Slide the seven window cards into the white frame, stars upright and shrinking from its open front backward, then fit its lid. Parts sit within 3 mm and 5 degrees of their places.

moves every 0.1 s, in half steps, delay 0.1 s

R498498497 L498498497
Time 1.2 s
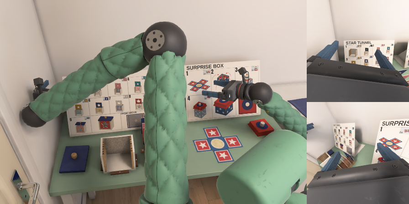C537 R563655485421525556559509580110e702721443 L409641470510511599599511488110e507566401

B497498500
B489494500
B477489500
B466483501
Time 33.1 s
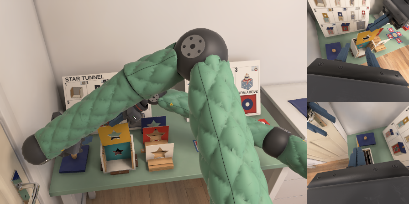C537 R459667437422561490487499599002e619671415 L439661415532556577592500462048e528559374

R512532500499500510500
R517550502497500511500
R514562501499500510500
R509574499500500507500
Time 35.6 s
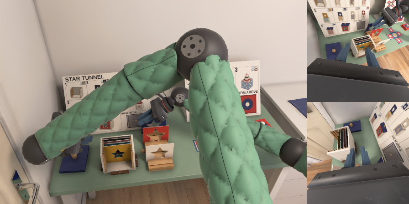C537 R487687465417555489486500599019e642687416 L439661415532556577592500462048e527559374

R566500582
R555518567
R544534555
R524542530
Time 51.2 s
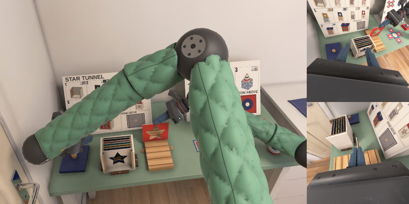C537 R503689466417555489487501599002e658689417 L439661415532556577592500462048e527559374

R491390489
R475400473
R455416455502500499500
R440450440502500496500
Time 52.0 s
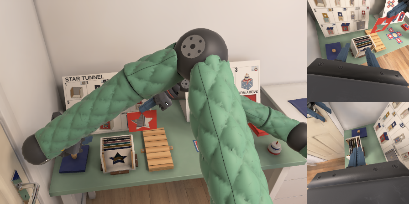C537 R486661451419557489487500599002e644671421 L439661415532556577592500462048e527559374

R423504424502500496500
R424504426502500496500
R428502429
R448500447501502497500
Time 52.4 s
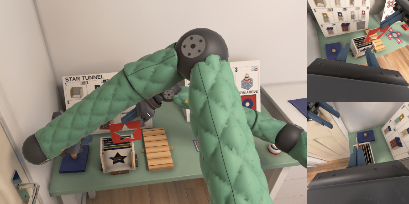C537 R469663435421560489487500599002e630669419 L439661415532556577592500462048e528559374

R467500464
R484496481499500498500
R496496493
hold
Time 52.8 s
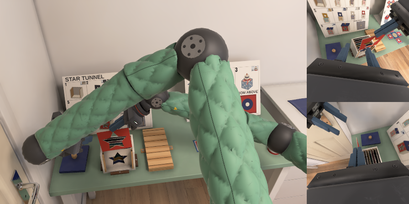C537 R460664427422562490487500599002e623667417 L439661415532556577592500462048e528559374

hold
R503506498503500501500
R503516498504500502500
R502522499
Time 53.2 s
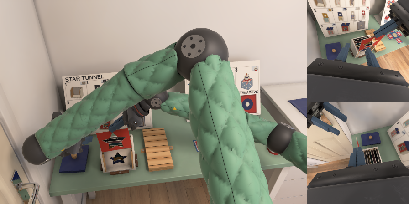C537 R460665427422562490487500599002e623668417 L439661415532556577592500462048e528559374

R499520498
R505522497500500504500
R512532497499500510500
R516548500498500513500
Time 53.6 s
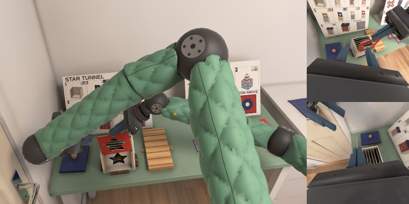C537 R460670427420560490487499599002e624671416 L439661415532556577592500462048e528559374

R515562503499500510500
R510574501500500507500
R505576497
R502564496
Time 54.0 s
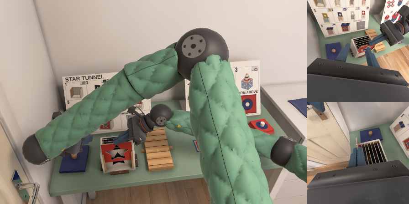C537 R462685428417554490487499599002e629683414 L439661415532556577592500462048e528559374

R503544498
R502524499
R502512499500500500517
hold
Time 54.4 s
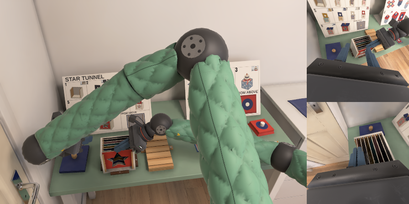C537 R462693428416554490487499599002e630689412 L439661415532556577592500462048e528559374

hold
hold
hold
hold
R512484500 L496504505501494502500
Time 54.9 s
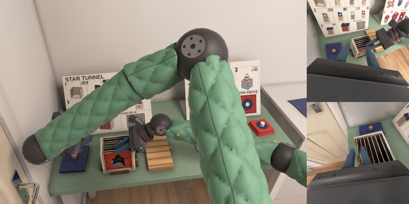C537 R462694428417554490487499599019e630689412 L439661415532556577592500462048e528559374

R523470500 L489514513501488502500
R545454506 L478526527500478500500
R564444511 L468538537500470500500
R582450517 L462546543500466500500
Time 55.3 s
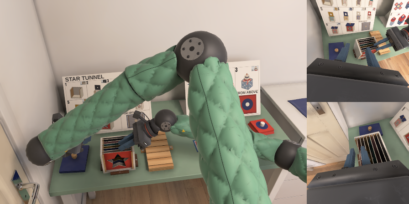C537 R469688429417554490487499599019e634687414 L435665419523556580596500472048e528562375

R591462521 L461548544500464500500
R595470523e570508508 L460548542500464500500
R595472523 L460548542501462502500
R593474524 L459550540501462502500
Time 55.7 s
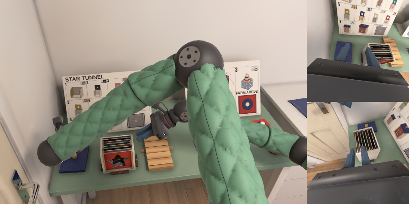C537 R487680434416554490487499599019e650686418 L427676429503556583600499497048e528569380

R588476523 L460546539499462503500e502552527
R567480516 L465544535498462501500e506550526
R544486509 L471542529500464500500
R523492503 L475550524501470502500
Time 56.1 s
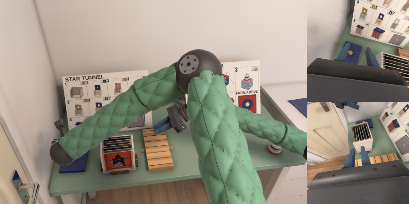C537 R503676438416554490487499599019e665686419 L419686437481556580597500523048e529577385

L476562523501478502500
L482576520500488500500
L486584513e485598534
L494572506e502604536
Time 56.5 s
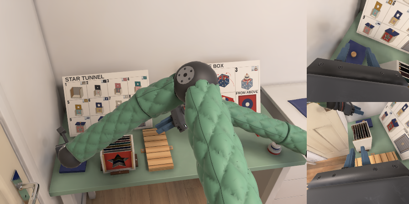C537 R505676439417554490487499599019e667686419 L414700442471556577594500535048e529588390

L501544502e508580525
L504518500e501546513
Le494524506
hold
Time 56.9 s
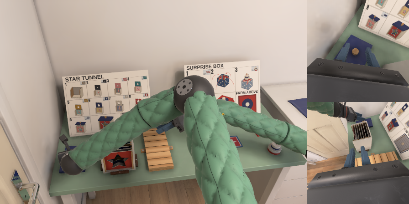C537 R505676439417554490487499599019e667686419 L413710442471556577594500535048e530601394

hold
L502498499
hold
hold
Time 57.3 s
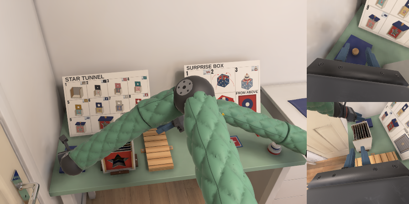C537 R504676439417554490487499599019e667686419 L413710442471556577593500536048e530601394

R502498499
hold
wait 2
L499504503
R503496498 L497514506
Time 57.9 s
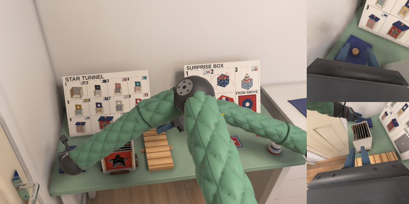C537 R504676439417554490487499599019e667686419 L413710442471556577593500536048e530601394

L494530513
L492538514
L496536509
L501524502
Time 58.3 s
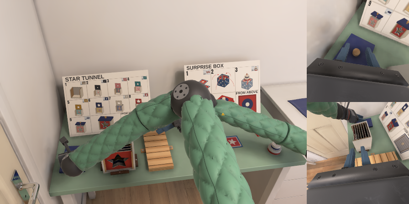C537 R505676439417554490487499599019e667686419 L412716445471556577593500536048e528607395

hold
L503500498
hold
L502496499501500502460
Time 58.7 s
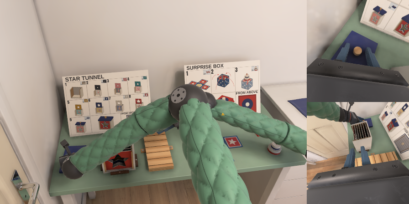C537 R505676439417554490487499599019e667686419 L412719445470556577593500536048e527610396

L502496499500500500460
L502496499500500500460
L502494499500500500466
hold
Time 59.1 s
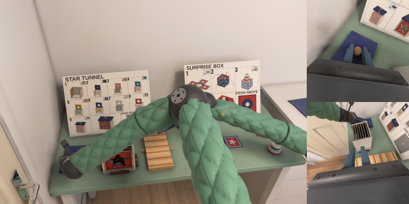C537 R504676439417554490487499599019e667686419 L411719445470556577593500536023e527610396

hold
L503492498
L502478499
L502456499
L503424498500504500500e498458489
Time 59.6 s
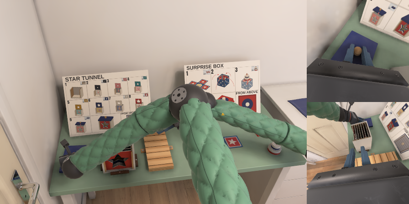C537 R504676439417554490487499599019e667686419 L411718445470556577593500536023e528609396

L505398497500508500500e500440484
L503384498500510500500e501436481
L507384500500514500500e501440481
L522406499500518500500e500454484
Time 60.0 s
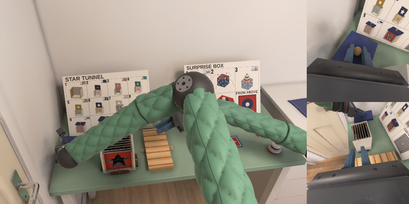C537 R505676439417554490487499599019e667686419 L412700445474556579595500531023e530595392

L536424498500524500500
L543454498500532500500
L546472499500538500500
L546488496500540500500
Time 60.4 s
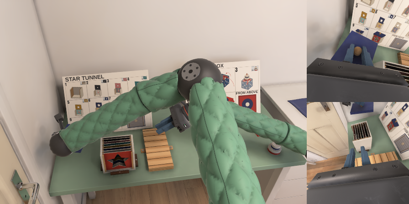C537 R505676439417554490487499599019e667686419 L418685445487556582599501515023e531585389

L551494496500540500500
L555496495500540500500
L557498494502538499500
L559498493502540499500e484516505
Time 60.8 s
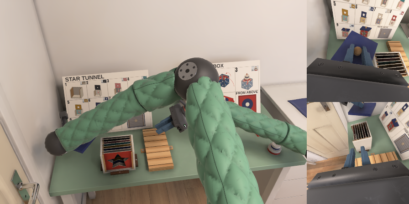C537 R504676439417554490487499599019e667686419 L428683445510556582599501487023e529584388

L560498492500540500500e484518505
L559498493500540500500
L559498493499540498500
L556498493499540498500
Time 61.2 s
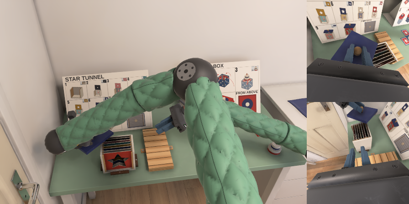C537 R505676439417554490487499599019e667686419 L439684444532556576592501461023e529585388

L555498491500540500500
L552498490500540500500
L548498491500540500500
L550502490500538500500e494528510
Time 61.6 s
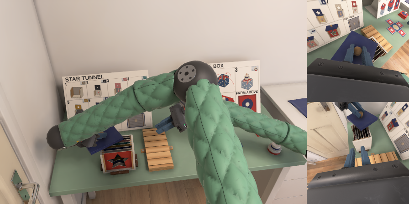C537 R505676439417554490487499599019e667686419 L450684443553556564577500436023e529587389

L554506489500538500500e500530512
L554506489500538500500e501534513
L547508489500538500500e501538513
L534506491500530500500e495536512
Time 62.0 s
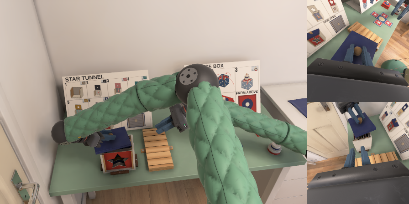C537 R504676439417554490487499599019e667686419 L460686441568556547557500418023e531591391

L524504493500520500500e494530510
L514498496500510500500
L507496496500504500500
hold
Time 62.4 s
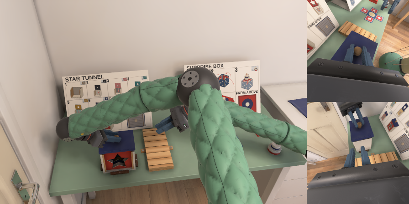C537 R504676439417554490487499599019e667685419 L465687440574556536543500410023e532593392

L502496499
hold
L502504499
L502512496501500497500
